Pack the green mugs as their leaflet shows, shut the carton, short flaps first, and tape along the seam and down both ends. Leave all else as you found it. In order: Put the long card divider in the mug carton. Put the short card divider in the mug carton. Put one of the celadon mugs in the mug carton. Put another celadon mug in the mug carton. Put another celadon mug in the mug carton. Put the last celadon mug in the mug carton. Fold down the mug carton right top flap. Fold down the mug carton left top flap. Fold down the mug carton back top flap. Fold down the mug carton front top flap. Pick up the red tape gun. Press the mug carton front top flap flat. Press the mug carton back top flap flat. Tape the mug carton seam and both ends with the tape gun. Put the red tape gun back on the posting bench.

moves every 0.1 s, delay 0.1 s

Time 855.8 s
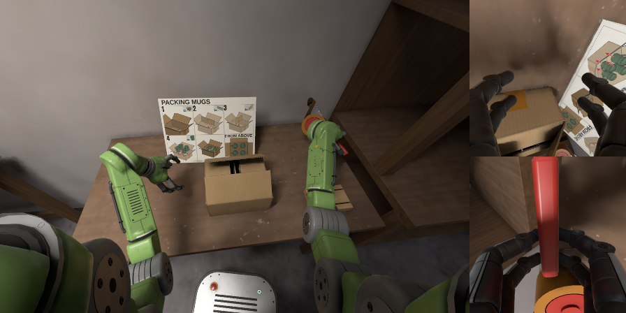C552 R611647396561558553437577488015t518486645i518517646m482517646r482486646e558627288 L440653348527589537477468592087t518551647i518449647m482449647r482551646e446634261 E505552

R506450508521490475500
R505448504520488475500
R505445500517487475500
R505443497514487475500
R503442494511488475500
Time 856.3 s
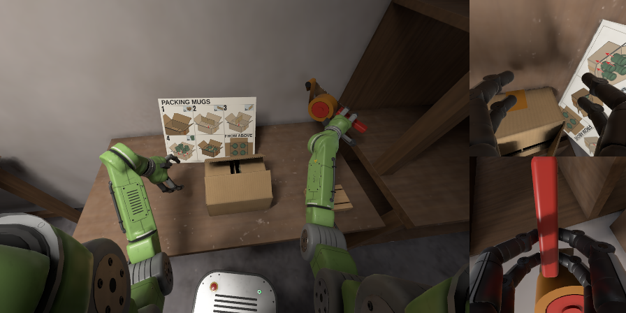C552 R615620401563506577478597510015t518486645i518516646m482518646r482487645e558634279 L440653348527589537477468592087t518551647i518449647m482449647r482551646e446634261 E505552

R503443491508490475500
R502450490505492477500
R501459490503494480500
R501464490502495482500
R501468490502496485500r500538476
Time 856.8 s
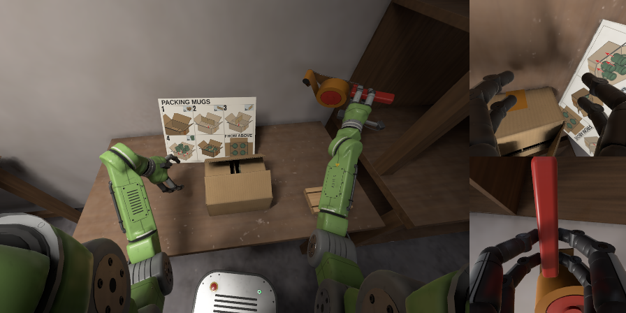C552 R615593398544474586519596520015t518486645i518516646m482518646r482487645e561631275 L440653348527589538477468592087t518551647i518449647m482449647r482551646e446634261 E505552

R501473489501497487500
R500476489500498488500
R499476490500498488500
R499476491500498488500e503483496
R498475489498498483500
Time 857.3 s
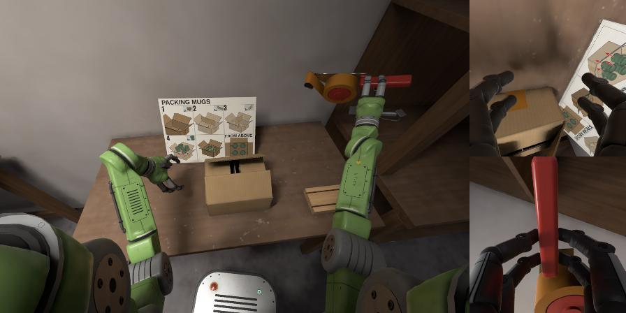C552 R615580394532465588542589521015t518486645i518516646m482517646r482486645e562611269 L440653349527589538477468592087t518551647i518449647m482449647r482551646e446634261 E505552

R498471483496497475500e505487491
R496473480492497471500e505496490
R495479479489498470500e505501491
R495487480487499471500e504502491
R495494482485500472500e504503493
